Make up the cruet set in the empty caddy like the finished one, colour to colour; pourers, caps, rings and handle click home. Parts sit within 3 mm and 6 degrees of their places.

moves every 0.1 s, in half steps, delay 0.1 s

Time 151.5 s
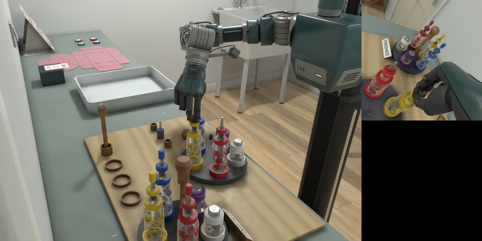C528 R511606456497600495476494403002t515537625i524552626m506554625r490541566l479539559e513577563

R502524500t500505498i499497498m500499499r500500499
R502530500t501508497i499497498m500499498r500500497l500500498
R502534500502500500500m500498499
R502540500r500500497l501500497
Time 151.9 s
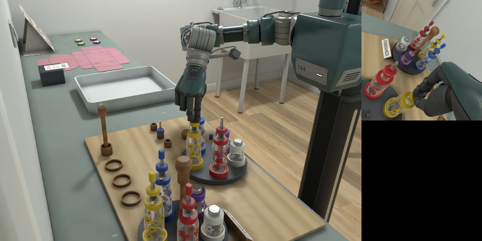C528 R511607456497600494476493403001t514536624i523550626m506553624r490541565l479539559e513578563

R502542500r500500497
R502544500l501501498
R500546500
hold
Rr500501499l500500499
hold
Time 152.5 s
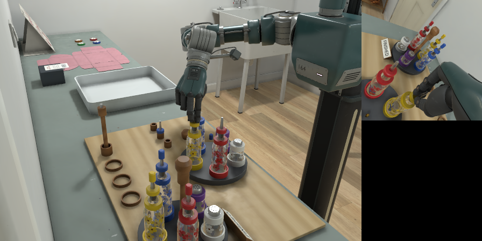C528 R511607456496600493476493403000t514536624i523550625m506553624r490541561l479540555e513578563

R500542500i500501500l500500499
R500522500t502505499i500502500m500501500r500500501l500500501
R500500498t501499500i501509501m500506501r500500502l500500503
R500494498t501495500i500508499m500509501r500501504
R502490500t501494501i502514500m500509501l500500503
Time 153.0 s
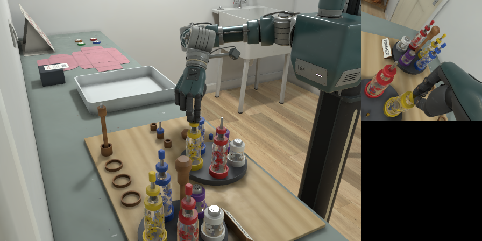C528 R511606456497600495476495403003t514536624i523552626m506557625r490541562l478540556e513578563

Ri501514499m500505500r500500502
Rt500498500i500508499r500499501
Ri499501500r500499501l501500501
Rr500499501
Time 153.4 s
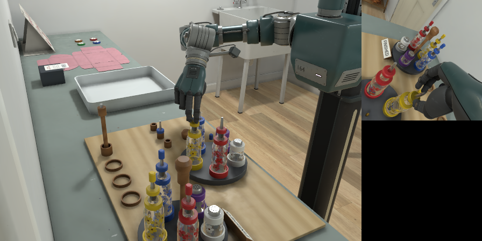C528 R511605456497600495476494403018t515531625i524565625m506563625r490542564l478540558e513577563

R504496499t500497500i500502500m500503500r500499501
R504480499t500491500i500508500m500508500r500499501l500499501
R502460500t500486500i500513500m500513500
R495444509500502500500e497464507
R488444524502506500500e500466520
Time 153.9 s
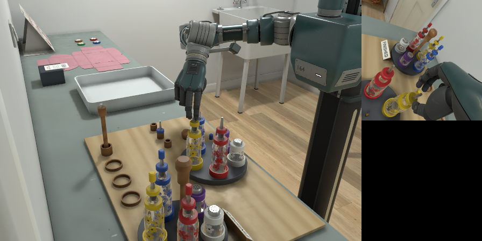C528 R511601456497600495476494403032t515524624i524571625m506570625r490540566l479539560e512575563

R472478552502508500500
R462520572502510498500
R455550581502510498500
R457558579502510500500
